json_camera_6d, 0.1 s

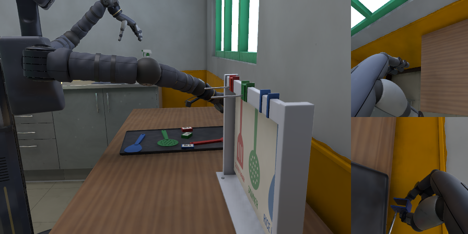R 258 -4 1246, 63 77 -7, 50 -34 80, 6, tips 15 30 124, 17 59 126, 7 44 63, -10 42 56, -22 42 51. L -248 -428 1510, 3 97 24, -90 13 -42, 96, tips 15 12 123, 21 -106 124, 4 -106 125, -13 -107 122, -28 -104 102. Base. Camera 377, -3 -97 -24
{"right": {"position": [0.258, -0.004, 1.246], "rotation": [-0.590, 0.539, 0.601, 0.501, -0.338, 0.796], "gripper": 0.006, "thumb": [0.015, 0.030, 0.124], "index": [0.017, 0.059, 0.126], "middle": [0.007, 0.044, 0.063], "ring": [-0.010, 0.042, 0.056], "little": [-0.022, 0.042, 0.051]}, "left": {"position": [-0.248, -0.428, 1.510], "rotation": [0.440, 0.202, -0.875, -0.898, 0.130, -0.421], "gripper": 0.096, "thumb": [0.015, 0.012, 0.123], "index": [0.021, -0.106, 0.124], "middle": [0.004, -0.106, 0.125], "ring": [-0.013, -0.107, 0.122], "little": [-0.028, -0.104, 0.102]}, "base": [0.000, 0.000, 0.000]}

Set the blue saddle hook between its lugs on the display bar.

{"right": {"position": [0.257, -0.027, 1.202], "rotation": [-0.594, 0.574, 0.564, 0.456, -0.338, 0.823], "gripper": 0.000, "thumb": [0.017, 0.046, 0.120], "index": [0.018, 0.044, 0.119], "middle": [0.007, 0.045, 0.063], "ring": [-0.010, 0.043, 0.056], "little": [-0.022, 0.042, 0.051]}, "left": {"position": [-0.248, -0.428, 1.509], "rotation": [0.440, 0.203, -0.875, -0.898, 0.130, -0.421], "gripper": 0.096, "thumb": [0.015, 0.012, 0.123], "index": [0.021, -0.106, 0.124], "middle": [0.004, -0.106, 0.125], "ring": [-0.013, -0.107, 0.122], "little": [-0.028, -0.104, 0.102]}, "base": [0.000, 0.000, 0.000]}
